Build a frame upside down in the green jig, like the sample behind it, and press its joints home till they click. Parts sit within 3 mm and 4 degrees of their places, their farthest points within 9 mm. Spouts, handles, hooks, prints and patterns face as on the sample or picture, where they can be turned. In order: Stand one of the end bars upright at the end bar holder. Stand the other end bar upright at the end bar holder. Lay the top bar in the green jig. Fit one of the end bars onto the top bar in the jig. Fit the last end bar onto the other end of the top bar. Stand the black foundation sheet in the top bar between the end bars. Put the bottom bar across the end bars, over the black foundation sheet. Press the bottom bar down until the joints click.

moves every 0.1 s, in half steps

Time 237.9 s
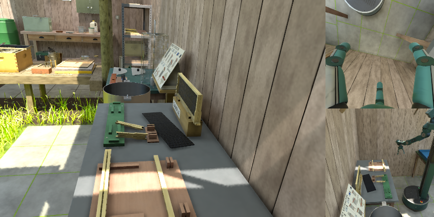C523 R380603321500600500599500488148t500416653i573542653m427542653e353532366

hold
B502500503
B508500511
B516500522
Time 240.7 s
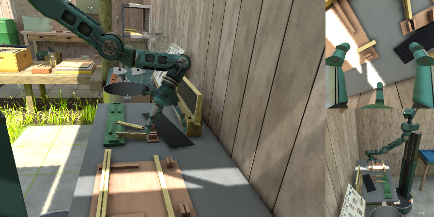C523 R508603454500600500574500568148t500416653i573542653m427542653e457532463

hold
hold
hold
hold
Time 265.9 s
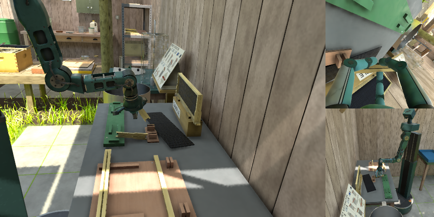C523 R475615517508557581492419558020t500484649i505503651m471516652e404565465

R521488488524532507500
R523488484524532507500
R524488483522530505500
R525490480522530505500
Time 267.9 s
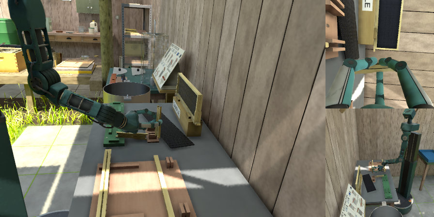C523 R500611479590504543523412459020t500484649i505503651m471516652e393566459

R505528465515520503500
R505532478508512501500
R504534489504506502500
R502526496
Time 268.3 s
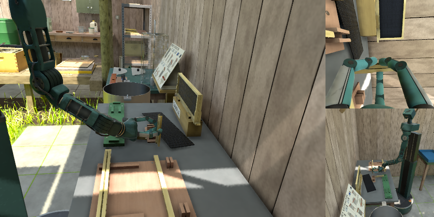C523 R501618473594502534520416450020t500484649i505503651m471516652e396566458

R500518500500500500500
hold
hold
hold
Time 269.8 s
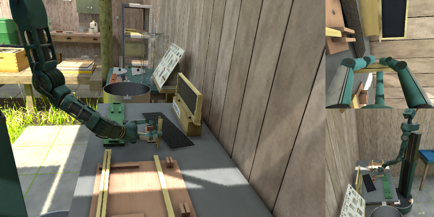C523 R501620473594502534520416450025t500478651i507504652m471517653e398566458

hold
Rt500499500
hold
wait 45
R500502500499500498500
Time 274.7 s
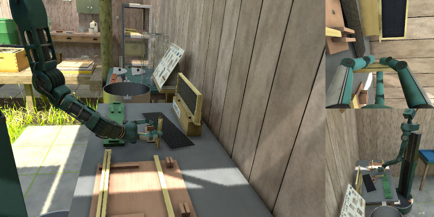C523 R501620473594502534520416450026t500478651i507504652m471516653e398566458

R500504500499500496500
R498504501496500493500
R498506501496500493500
R499510498498500494500
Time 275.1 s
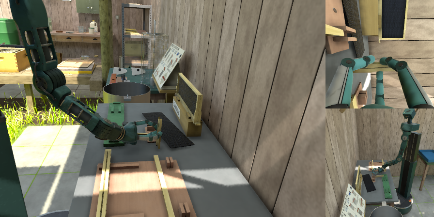C523 R501621473594498534516414452026t500478651i507504652m471516653e399566458

R499510498
R500506500
R501504502
Rm505497499
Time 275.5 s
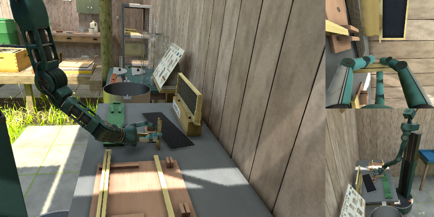C523 R501622473594497534515414452026t500478651i508504652m471516653e401566457

hold
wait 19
Rt500498501i499499499m504497499
Rt500492501i510506500m501500499
Rt500486501i522513500m496502499
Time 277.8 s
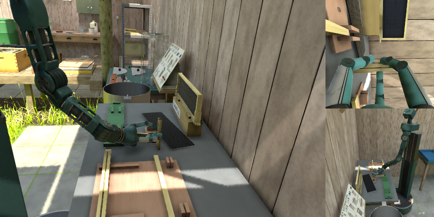C523 R501623473594497534515414452030t500475652i510506653m471517653e401566457

Rt500486501i524514500m495503500
hold
hold
hold
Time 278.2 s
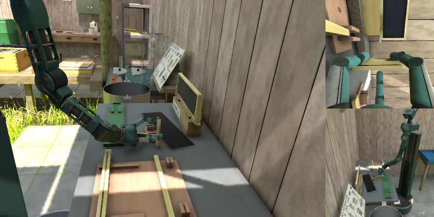C523 R501623473594497534515414452060t500462653i533519653m467519653e401566457

hold
hold
hold
hold
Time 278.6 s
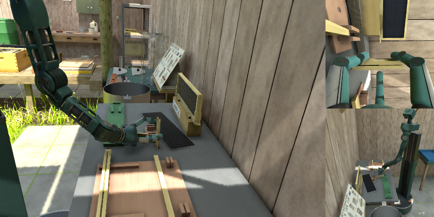C523 R501623473594497534515414452061t500461653i534519653m467519653e401566457

R493498498
R487498497
R476494496
R468492495497498500500
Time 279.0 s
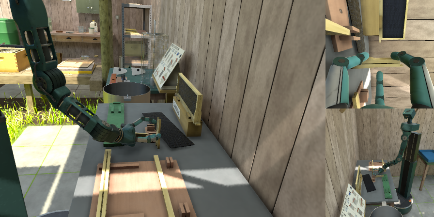C523 R498622472594497534515414452061t500461653i534519653m467519653e397566458

R466492497490494500500
R470494499484490503500
R477496503478484505500
R484498506474480506500
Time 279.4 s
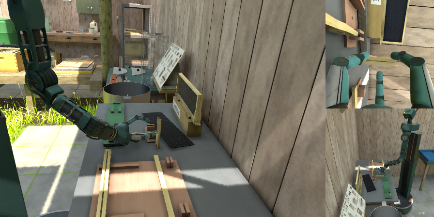C523 R492621472592502539519410461061t500461653i534519653m467519653e390567460

R488500507471478506500
R489500509469478507500
R489498509469478507500
R488498507469478507500
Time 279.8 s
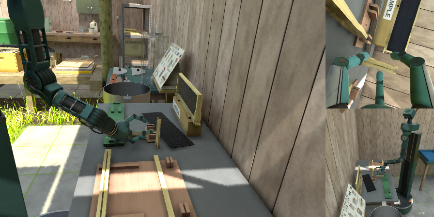C523 R489621474583519553529405489061t500461653i534519653m467519653e389567460

R488500507469478507500
R489500509469478507500
R490500510469478507500
R490498510468478505500
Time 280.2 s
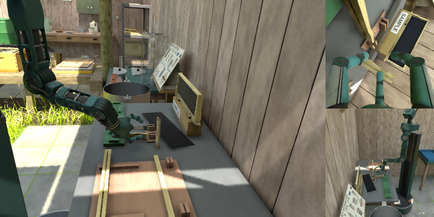C523 R486622476572536560534407516061t500461653i534519653m467519653e389567460

R489498509468478505500
R488500510469478507500
R488500510469478507500
R490498510469478507500
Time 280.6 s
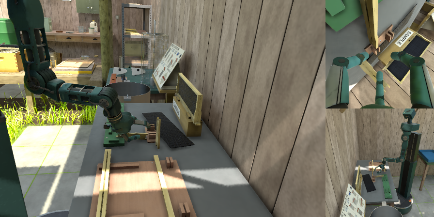C523 R483622478560554560533416543061t500461653i534519653m467519653e389567460

R490498510469478507500
R490500510469478507500
R489500512469478507500
R489500512469478507500
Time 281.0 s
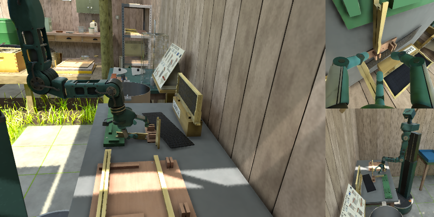C523 R480622480547570554528430566061t500461653i534519653m467519653e392567461

R488500510469478507500
R488500510469478507500
R489500512469476507500
R489500512469478507500
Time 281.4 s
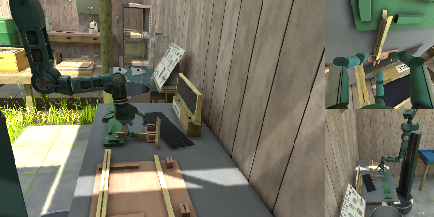C523 R477623482535583543518449584061t500461653i534519653m467519653e395566462

R489500512469478507500
R489500512469478507500
R489502512469478507500
R489502512469478507500
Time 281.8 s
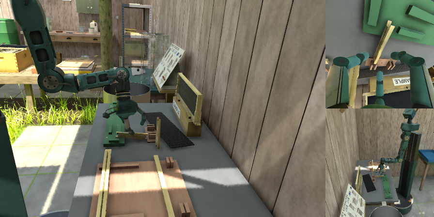C523 R474623484524593527505471595061t500461653i534519653m467519653e399566464

R487500513471478509500
R487500513471478509500
R489502512474480506500
R492502509477484503500
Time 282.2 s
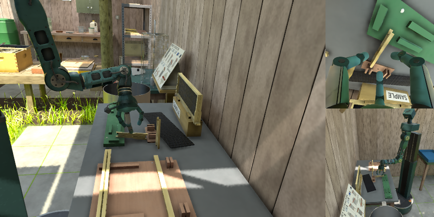C523 R472623486516598512492490599061t500461653i534519653m467519653e402565468

R494500505483488504500
R495500504490492503500
R497500503496496501500
R500500500
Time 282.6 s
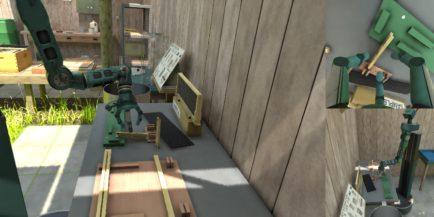C523 R470624487514599501484501599061t500461653i534519653m467519653e403565470

hold
hold
hold
R500508500t500506500i495497500m505497500
R503516500
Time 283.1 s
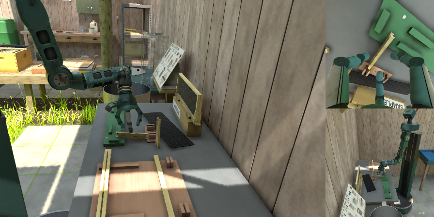C523 R471625487514599502484501599056t500464653i532518653m469518653e403565470

R504528499t500506500m505497500
R506536498501502502500t500506500i495497500m505497500
R506536498t500506500i495497500m505497500
R506530501t500506500m505497500
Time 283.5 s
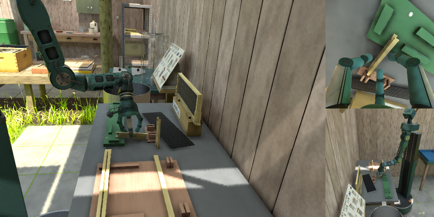C523 R472632487513599502485500599042t500472653i526515653m475515653e405564470

R503522500t500506500i495497500m505497500
R501512502t500506500i495497500m505497500
Rt500506500m505497500
Rt500506500i495497500m505497500
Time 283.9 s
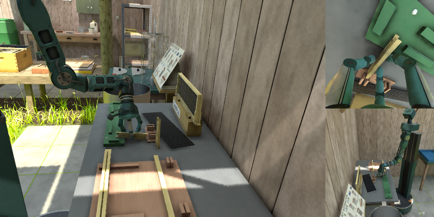C523 R472634487513599502485500599030t500478653i521512653m480512653e406564471

Rt500506500i495497500m505497500
Rt500506500i495497500m505497500
Rt500506500i495497500m505497500
Rt500506500i495497500m505497500
